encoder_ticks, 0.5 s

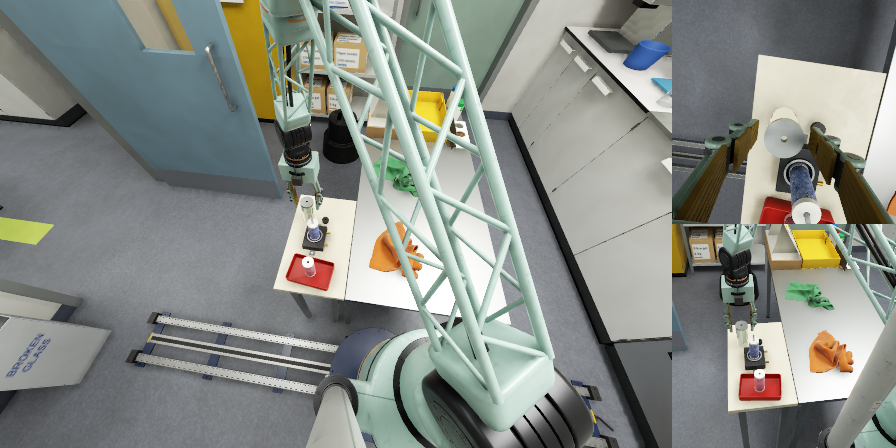R joints -38 47 114 0 19 -143, 587 427 121, 0 0 -100, 1 -100 0, 80. Torso joints 256. Camera 48 221 870, 52 8 -85, 15 -99 0
1621,2588,3342,2047,2266,422,80,256

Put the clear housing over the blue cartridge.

1621,2598,3343,2047,2251,422,80,256
